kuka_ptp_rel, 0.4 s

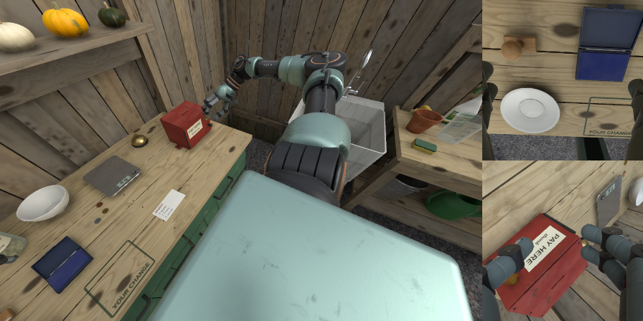R joints -14 95 75 -38 64 83, 501 -544 229, 43 52 -73, 23 72 65, 47, tips 0 -38 146, 12 26 147, -12 26 147. L joints 57 0 58 0 -115 90, 656 237 164, 0 0 -100, 0 -100 0, 126, tips 0 75 145, 12 -74 147, -12 -74 147. Torso joints 758. Camera 91 -69 654, 30 -56 -77, -88 -48 0

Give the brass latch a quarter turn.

R: PTP_REL {A1 0.17, A2 -8.78, A3 -5.22, A4 9.64, A5 -4.39, A6 -7.62}
R: GRIP(24.7)
R: SET_thumb({thumb_x 0.0, thumb_y 12.3, thumb_z -2.9})
R: SET_index({index_x 0.0, index_y -11.3, index_z -3.0})
R: SET_middle({middle_x 0.0, middle_y -11.3, middle_z -3.0})
L: PTP_REL {A1 0.04, A2 0.01, A3 -0.08, A4 0.01, A5 0.02, A6 -0.01}
